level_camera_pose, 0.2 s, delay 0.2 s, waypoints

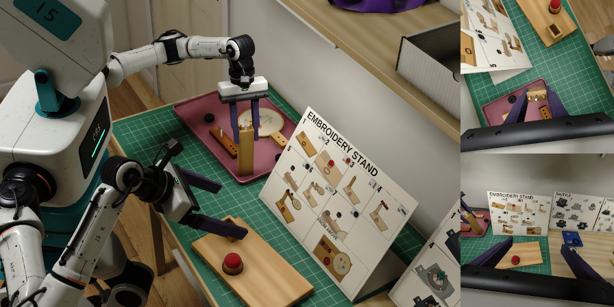R -11 929 901, 71 64 29, 38 0 -93, 128. L 40 1127 1373, 7 97 -25, -97 1 -23, 44. Base. Camera 1275, 0 65 76, 100 0 0
R497732475571564529538500407128 L510782593507597475403501477044 B500500500

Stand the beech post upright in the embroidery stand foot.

R497732475572564529537500407128 L510777593507597475403501477034
